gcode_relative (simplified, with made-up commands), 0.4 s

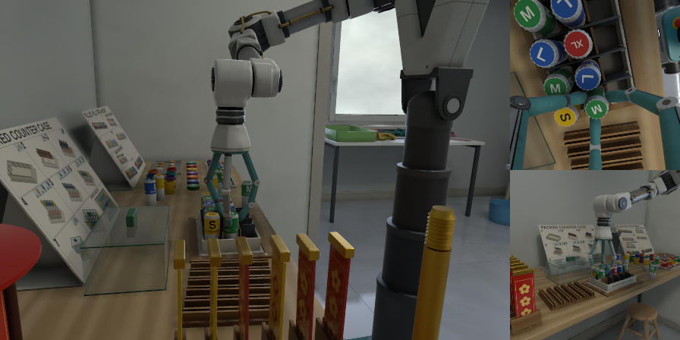R 477 -5 76, 0 1 -100, -66 75 1, 27, tips 0 -18 199, 18 11 199, -18 11 199. Base. Camera 618 742 349, -25 -95 -21, -97 25 2

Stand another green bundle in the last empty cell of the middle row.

G91 G1 X-0.4 Y0.4 Z1.2 A0.0 B0.0 C0.0 S31.6
M100 (thumb) 0.0 -13.9 3.1
M100 (index) 17.9 9.4 5.1
M100 (middle) -17.3 9.7 5.9
